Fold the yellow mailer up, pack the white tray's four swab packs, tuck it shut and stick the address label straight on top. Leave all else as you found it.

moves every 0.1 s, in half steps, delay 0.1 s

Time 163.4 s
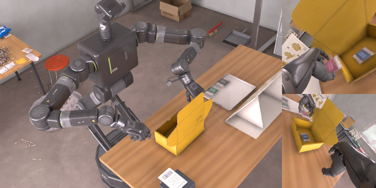C541 R468802511518598499598482492039t515509624i515584625m506544574r490540566l478539559e357760516 L535811567504600503433500574033t515487624i515421625m506455563r490458556l478459551e551767659

L424500424500494500500e466506391
L426504426500494500500e460508397
L438524441500494500500e460516419
L463550465e471528456
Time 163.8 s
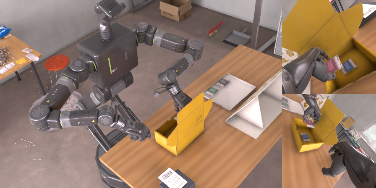C541 R467803510518598499598482492039t515509624i515584625m506544574r490540566l478539559e357760516 L519812550503600504430499571033t515487624i515421625m506455563r490458556l478459551e544769635

L483570487e481536484
L494576498498500500500e488540499
L500568502e492536505
L500556502e492530503
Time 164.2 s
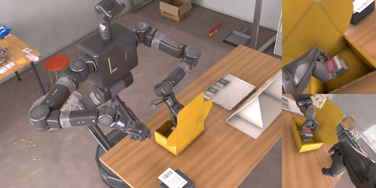C541 R468802511518598499598482492039t515509624i515584625m506544574r490540566l478539559e357760516 L515827546503600504429499570033t515487624i515421625m506455563r490458556l478459551e539776629

L500540502e494520504
L498526502
L500514504
hold
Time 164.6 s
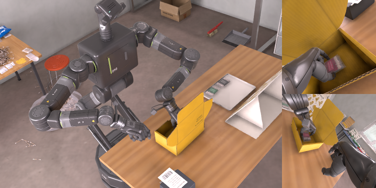C541 R467802510518598499598482492039t515509624i515584625m506544574r490540566l478539559e357760516 L515835546503600504429500571033t515487624i515421625m506455563r490458556l478459551e538780630

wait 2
Lt501484498i501515498r500499500
L500498502t500495500i500505500r500499500
Lt500501500i500499500r500501500
Lt500501500i500499500r500501500
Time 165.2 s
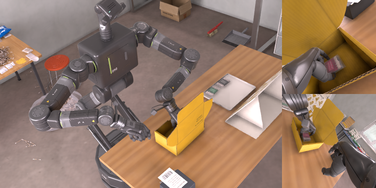C541 R467802510518598499598482492039t515509624i515584625m506544574r490540566l478539559e357760516 L515836546503600504429500570034t515487625i515421626m506455563r490457556l478459551e538781630

Lt500502500i500499500
Lt500502500i500498500
Lt500505500i500494500m500500502r500500501l500501501
Lt500509500i500489500m500501506r500502503l501502503
